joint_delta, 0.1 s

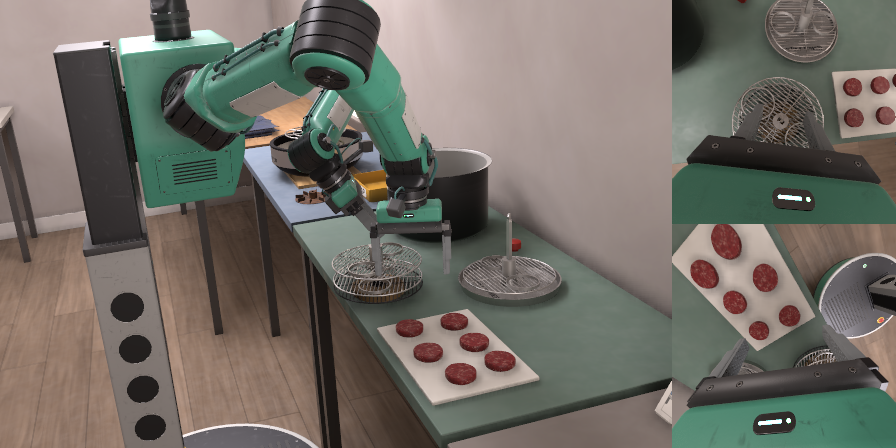R joints -41 118 12 132 83 -53 -8, 389 -371 142, 0 -1 -100, -91 41 -1, 110. L joints 90 -9 -110 115 48 -87 -63, 395 -156 147, 55 -13 -82, -24 -97 -1, 60. Torso joints 688. Base. Camera -40 -1515 677, 23 91 -34, 96 -28 -8

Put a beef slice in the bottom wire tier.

R499500500500500500500500 L500499501505503495504500 B500500500
